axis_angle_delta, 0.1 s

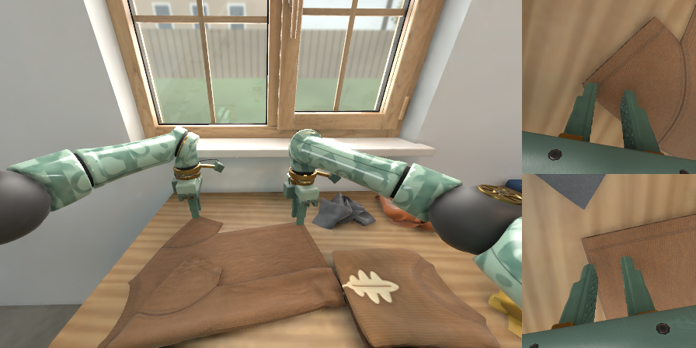R 684 -109 825, -1 0 -100, -98 -20 1, 25. L 714 198 826, 0 -1 -100, -98 -18 0, 25. Base. Head 0 26. Camera 280 0 1161, 90 0 -44, 0 -100 0

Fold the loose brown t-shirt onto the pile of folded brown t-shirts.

right position: 0.4 -0.1 -0.1; rotation: 0.00 -0.57 0.82 1.0
left position: 0.0 0.1 -0.1; rotation: 0.02 0.03 1.00 0.6
base: 0.0 0.0 0.0
